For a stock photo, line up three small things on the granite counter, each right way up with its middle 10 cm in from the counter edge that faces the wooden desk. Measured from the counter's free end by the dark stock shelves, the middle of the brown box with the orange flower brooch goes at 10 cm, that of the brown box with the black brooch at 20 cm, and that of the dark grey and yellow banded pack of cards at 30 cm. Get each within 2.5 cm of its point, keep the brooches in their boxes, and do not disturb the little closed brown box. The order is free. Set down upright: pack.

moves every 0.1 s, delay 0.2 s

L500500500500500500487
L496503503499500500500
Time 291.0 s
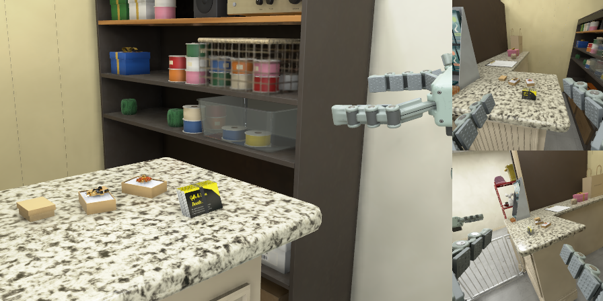C514 R604518504408507462468542585116e670592559 L541520406421512560557478579116e601587328

L490507507498501499500
L483513514496502497500
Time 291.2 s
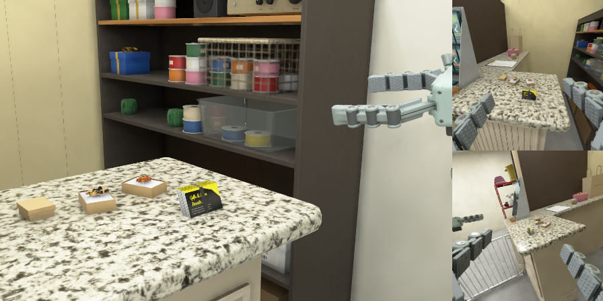C514 R604518504408507462468542585116e670592559 L541521406421512560557478579116e601587328

L475519520493502496500
L469524524490503495500
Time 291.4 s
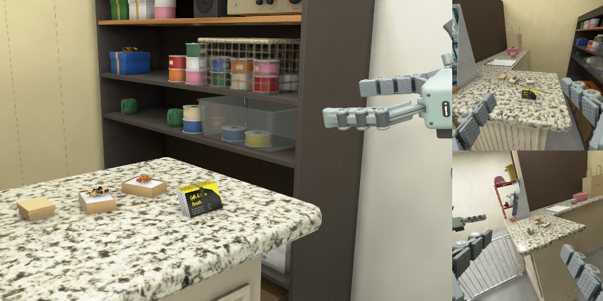C514 R604518504408507462468542585116e670592559 L538523408422514561558479579108e600586328

L467526526488504494500
L467526526487504494500e471475503
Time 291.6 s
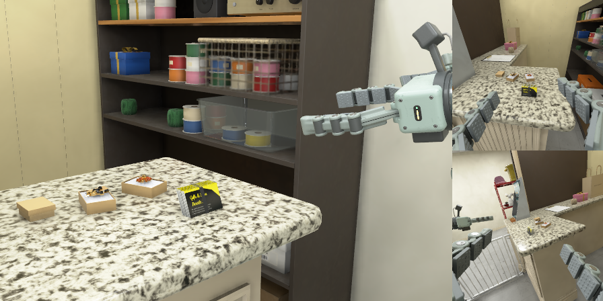C514 R604518504408507462468542585116e670592559 L532527413424521561559482579103e598583328

L467526526487505493500
L466527527487506492500
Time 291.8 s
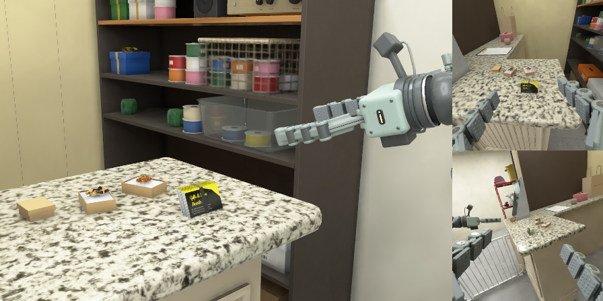C514 R604518504408507462468542585116e670592559 L523534421428533561561488578103e590575328

L466527527487506493500
L467527526487506493500
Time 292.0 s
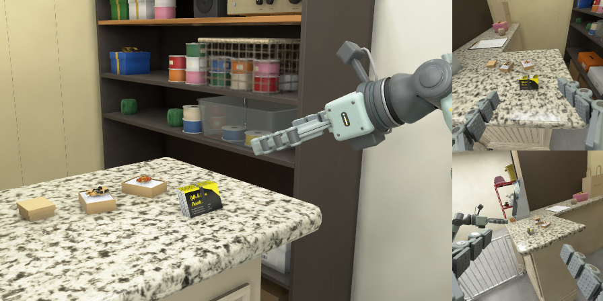C514 R604518504408507462468542585116e670592559 L517539425432541561563491577103e586572329

L467527526488506494500
L468527525490505495500
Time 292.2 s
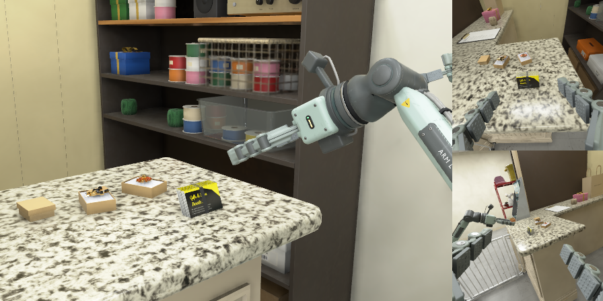C514 R604518504408507462468542585116e670592559 L508546433439553559568496574103e574564334

L471526523492504496500
L478522519496503497500
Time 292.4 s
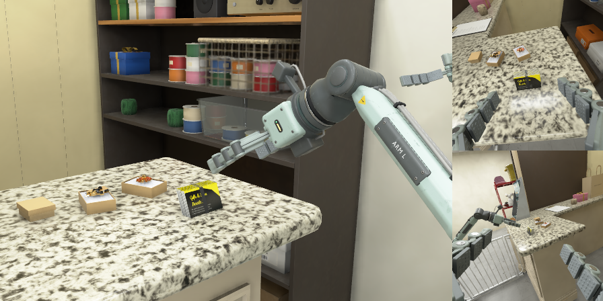C514 R604518504408507462468542585116e670592559 L501552438444560557571499571103e567561338

L486516513499501499500
L493509506
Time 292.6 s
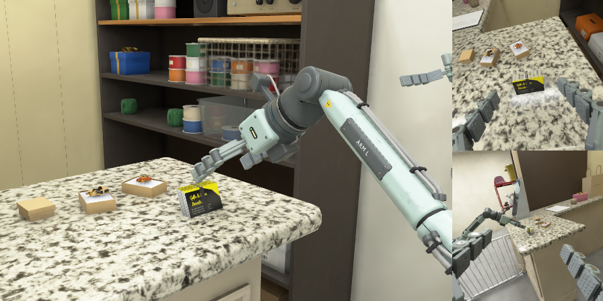C514 R604518504408507462468542585116e670592559 L497557442447563556572500569103e564560340

hold
L499500500
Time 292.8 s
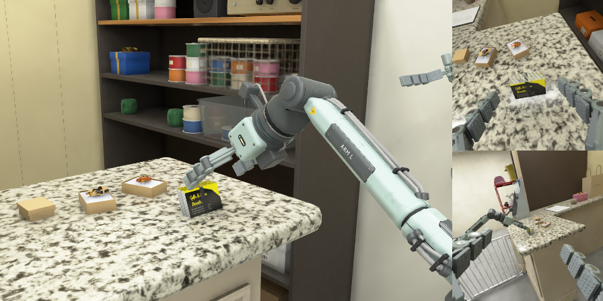C514 R604518504408507462468542585116e670592559 L494560444447564556573500569103e562559343

hold
L500500500
L498504502
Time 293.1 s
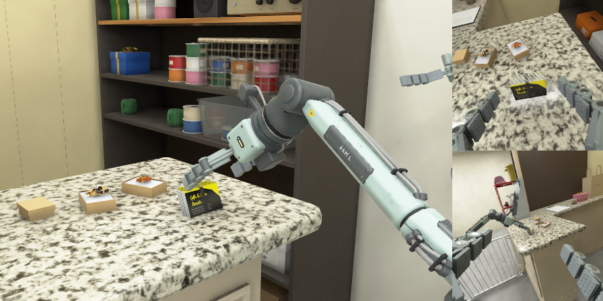C514 R604518504408507462468542585116e670592559 L494560444447563556572500569103e562559343

L494510506
L491517510
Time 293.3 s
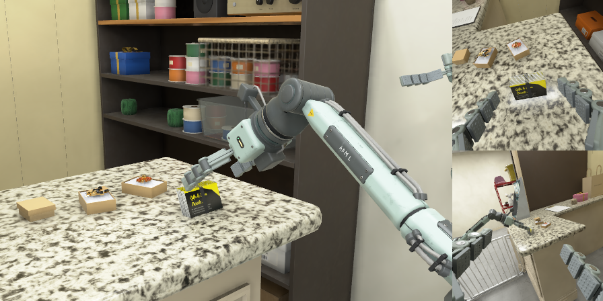C514 R604518504408507462468542585116e670592559 L494560445447563556572500569103e562559342

L489521512500501500500
L490518511
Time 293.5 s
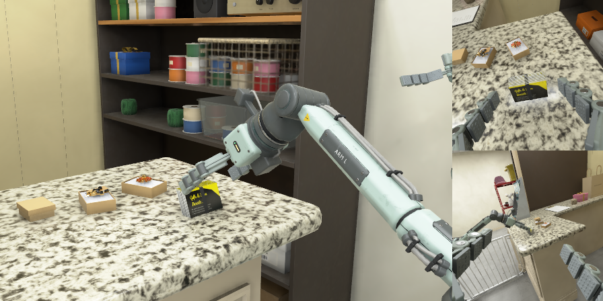C514 R604518504408507462468542585116e670592559 L492563446447563556572500569103e561559343

L492514508
L496508504
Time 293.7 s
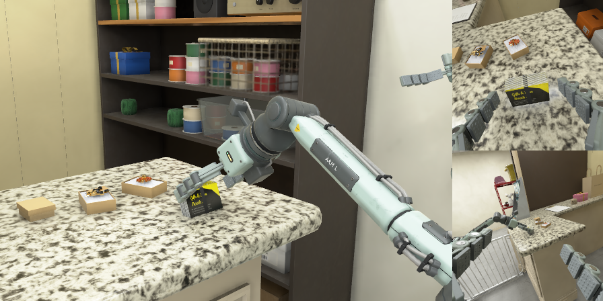C514 R604518504408507462468542585116e670592559 L489568449447564557573500568103e560558344

hold
L500500500
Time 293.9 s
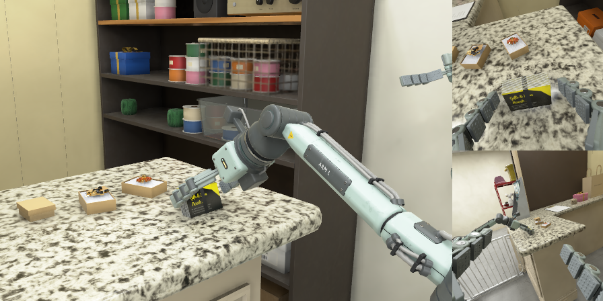C514 R604518504408507462468542585116e670592559 L488571451447564557573500568103e559558345

L500500500500500500468
hold
hold
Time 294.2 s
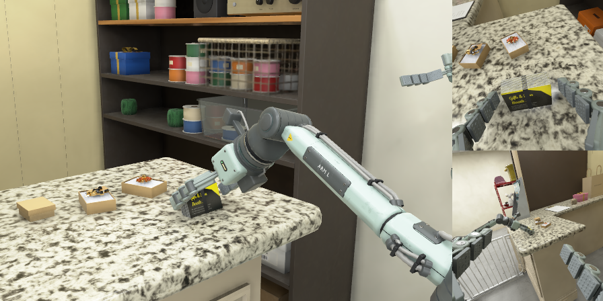C514 R604518504408507462468542585116e670592559 L488571451447563557573500568103e559558345

hold
hold
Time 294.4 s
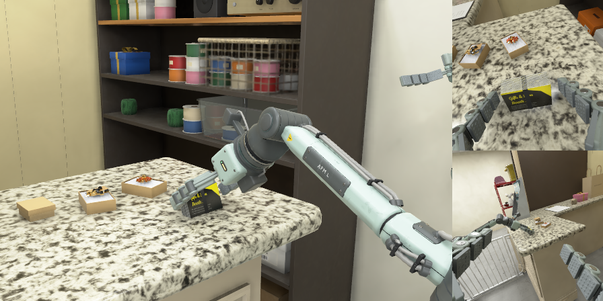C514 R604518504408507462468542585116e670592559 L488571451447563557573500568103e559558345

hold
hold
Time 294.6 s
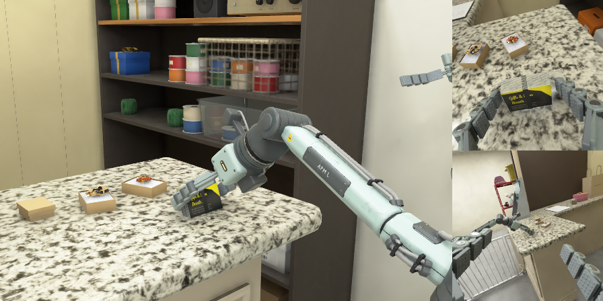C514 R604518504408507462468542585116e670592559 L488571451447563557573500568083e559558345

hold
hold
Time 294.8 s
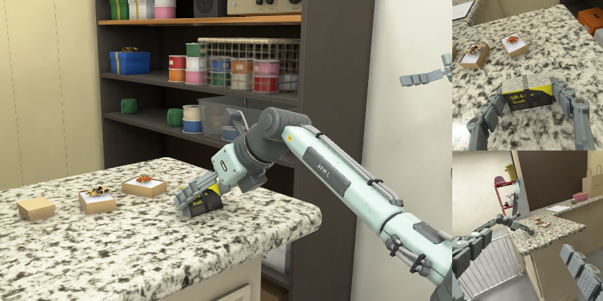C514 R604518504408507462468542585116e670592559 L488571451447563557573500568076e559558345

L500496500
L499492500
L499487498
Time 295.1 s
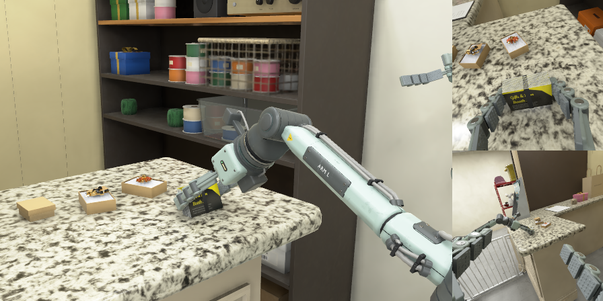C514 R604518504408507462468542585116e670592559 L488571451447563557573500568075e559558345

L498484494
L498484492
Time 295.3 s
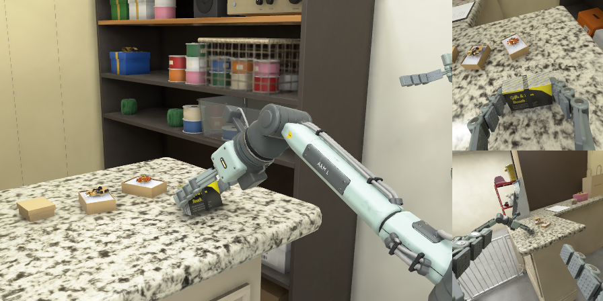C514 R604518504408507462468542585116e670592559 L488569451447563557573500568075e559558345

L498489492
L499494495
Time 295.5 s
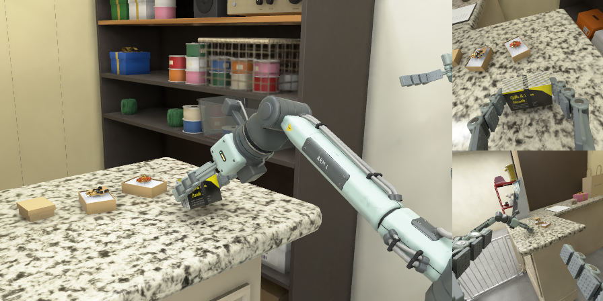C514 R604518504408507462468542585116e670592559 L487566449447563557573500568075e558558346

hold
hold
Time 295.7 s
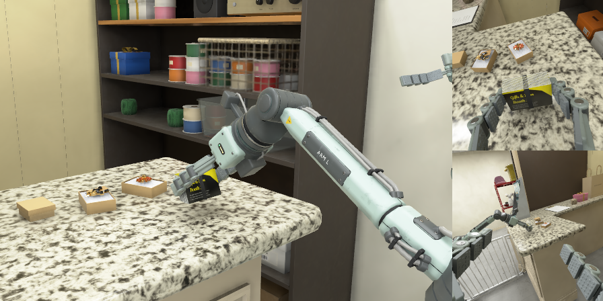C514 R604518504408507462468542585116e670592559 L487563447448563557573499568075e559558345

L499500499
L497500493500499500500e502503497
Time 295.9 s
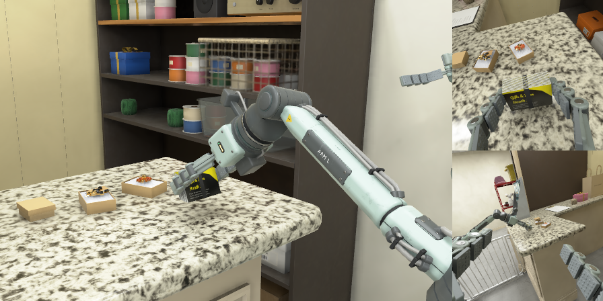C514 R604518504408507462468542585116e670592559 L487563447448563557573500568075e559558345

L495500484500498500500e506504494
L492500472500495500500e511503489
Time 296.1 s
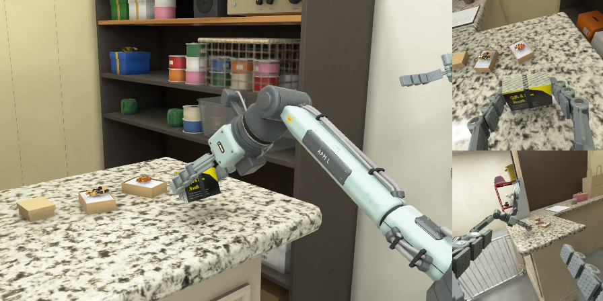C514 R604518504408507462468542585116e670592559 L487563447447563557573500568075e559558345

L489500463500493500500e516503487
L487504458499491500500e519503486
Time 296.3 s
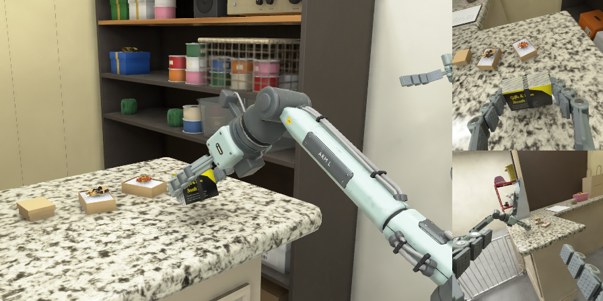C514 R604518504408507462468542585116e670592559 L486563444447564556572500569075e560559344

L487508458499491500500e519503487
L490512467500494500500e518504488
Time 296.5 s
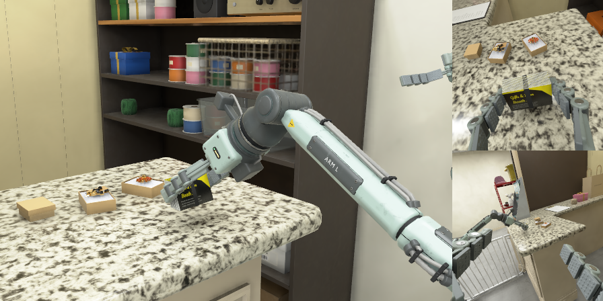C514 R604518504408507462468542585116e670592559 L483563436444563553568500573075e564560341

L494515478500497500500
L497515489
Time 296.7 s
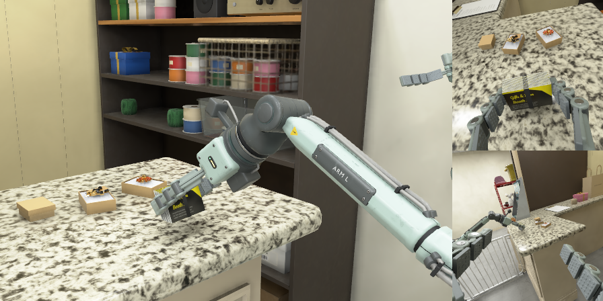C514 R604518504408507462468542585116e670592559 L480565424440564548562500578075e570561337

L499511497500500500517
L500506500
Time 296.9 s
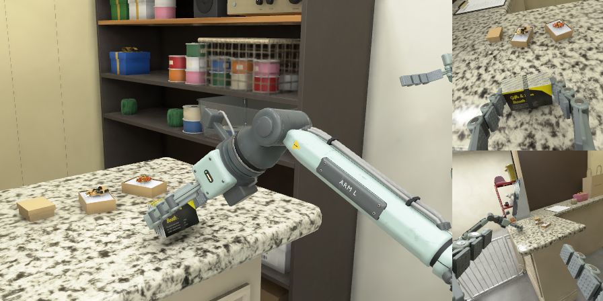C514 R604518504408507462468542585116e670592559 L479568421439564547561500579075e571561336

L500502500
hold
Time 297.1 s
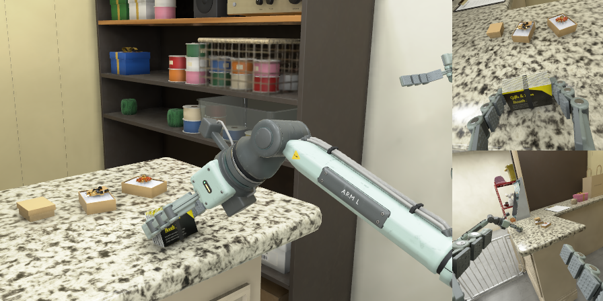C514 R604518504408507462468542585116e670592559 L478571420439563547561500579075e573561335

hold
hold
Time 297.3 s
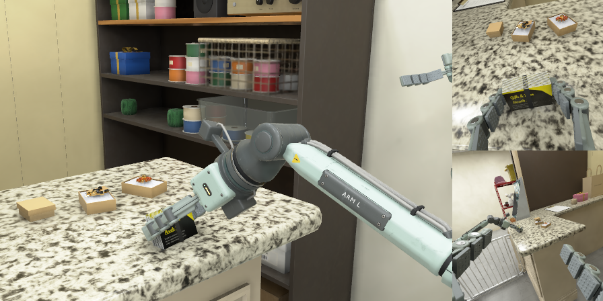C514 R604518504408507462468542585116e670592559 L478571420439563547561500579079e573561335

hold
hold
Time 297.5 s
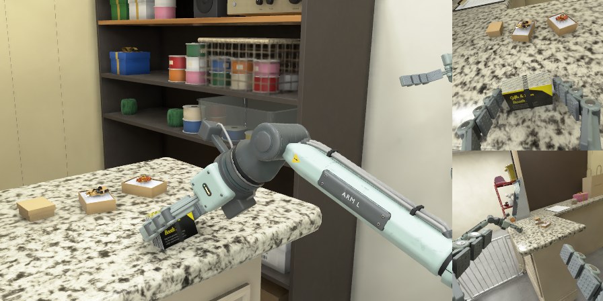C514 R604518504408507462468542585116e670592559 L478571420439564547561500579092e573561335

L500490500
L500479502
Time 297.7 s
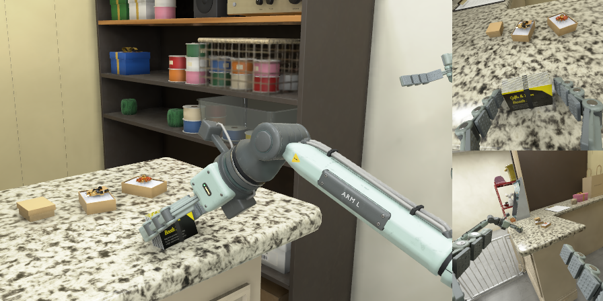C514 R604518504408507462468542585116e670592559 L478571420439564547561500579092e572561335

L498469510500499500500
L496464520500498500486
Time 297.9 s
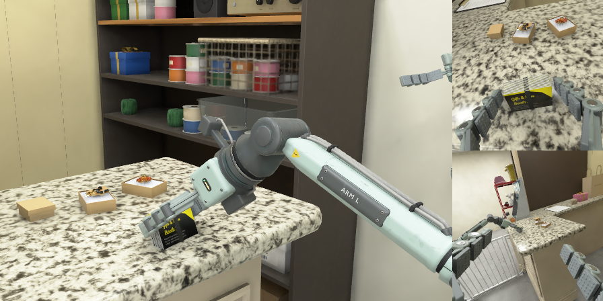C514 R604518504408507462468542585116e670592559 L478566420439563547561500579092e571561336

L494470534500496500500
L493481545500495500500
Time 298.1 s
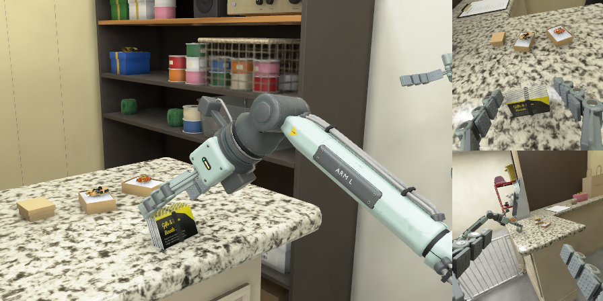C514 R604518504408507462468542585116e670592559 L478560423439564547561500580092e568560337

L491493551500495500500
L490500552500494501500
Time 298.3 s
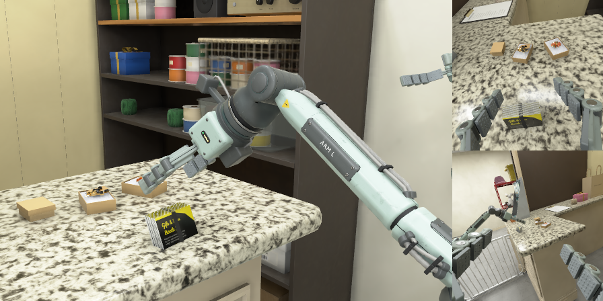C514 R604518504408507462468542585116e670592559 L476554434437564544557500582084e557558347

L490505552500494501500
L490507552501495501500
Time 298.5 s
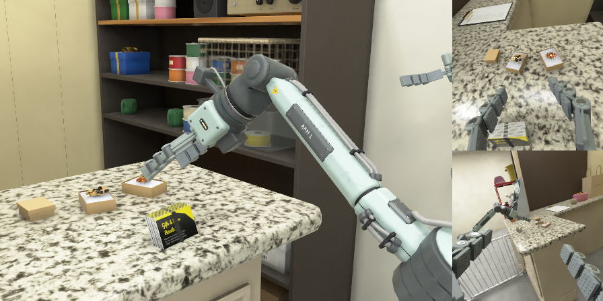C514 R604518504408507462468542585116e670592559 L474554443436564542555500584078e553557351

L489510548501496501500e478495538
L488512542500496501500
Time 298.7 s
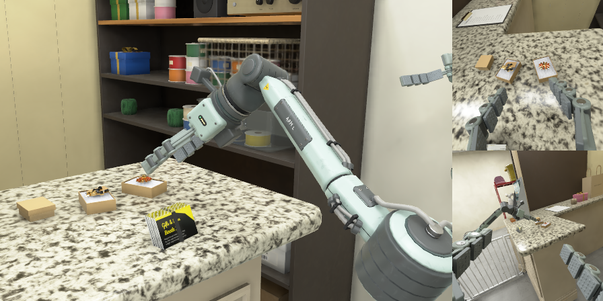C514 R604518504408507462468542585116e670592559 L472555455434564539551500586078e546556360

L489512529
L491513516
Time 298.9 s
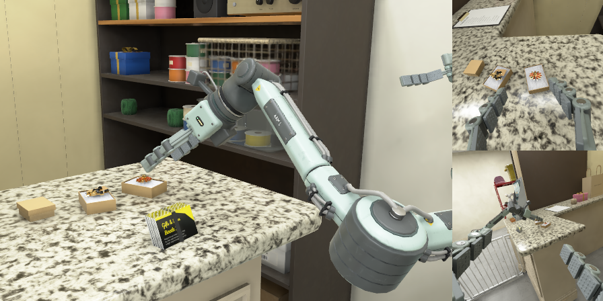C514 R604518504408507462468542585116e670592559 L469558467432563536547500588078e538555373

L495507505
L499502501
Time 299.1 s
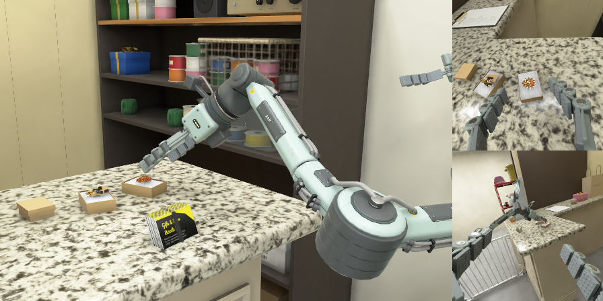C514 R604518504408507462468542585116e670592559 L467560471432564536546500589078e537555375

hold
hold
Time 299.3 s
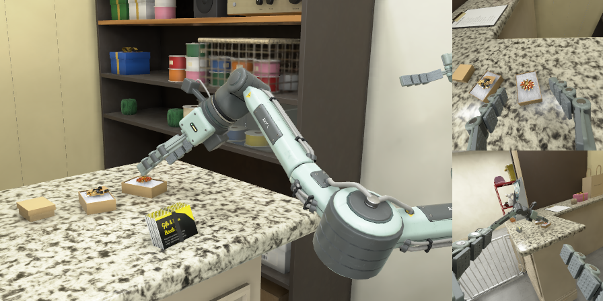C514 R604518504408507462468542585116e670592559 L467561472431563536547500588078e537556377

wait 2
L495507502
L490513504500499500500
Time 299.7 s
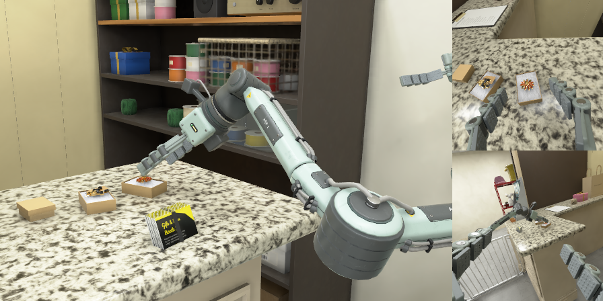C514 R604518504408507462468542585116e670592559 L467561471431563536547500588078e537556376

L487518506
L487519507500499500500
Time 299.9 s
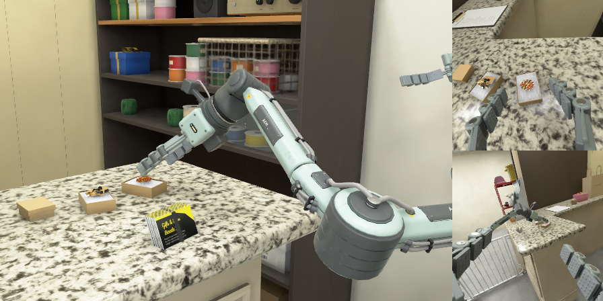C514 R604518504408507462468542585116e670592559 L466562472431563536547500588078e537556376

L489516505
L492511504
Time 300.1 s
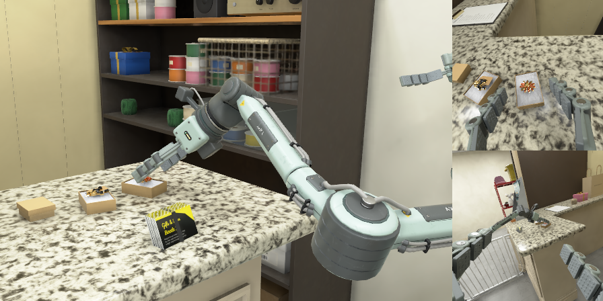C514 R604518504408507462468542585116e670592559 L463566473431563536546500589078e536557378

L496506501
L499502500
